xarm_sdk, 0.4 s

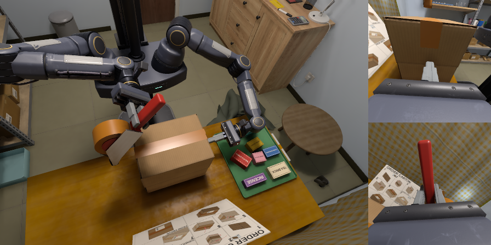R 543 -84 449, 100 2 4, -1 -73 69, 22. L 525 200 131, -4 -98 -20, -100 4 0, 0. Base. Camera 838 -96 918, -47 23 -85, 34 94 7
right.set_servo_cartesian([542.8, -83.5, 449.3, 86.9, -46.7, 93.7])
right.set_gripper_position(168)
left.set_servo_cartesian([524.9, 200.2, 130.7, -179.9, -78.2, -92.2])
left.set_gripper_position(0)
base.move(0.0, 0.0, 0.0)

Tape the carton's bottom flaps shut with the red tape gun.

right.set_servo_cartesian([577.7, -79.9, 478.4, 81.2, -31.5, 105.1])
right.set_gripper_position(0)
left.set_servo_cartesian([524.9, 200.1, 130.7, -179.9, -78.1, -92.2])
base.move(0.1, 0.0, 0.0)
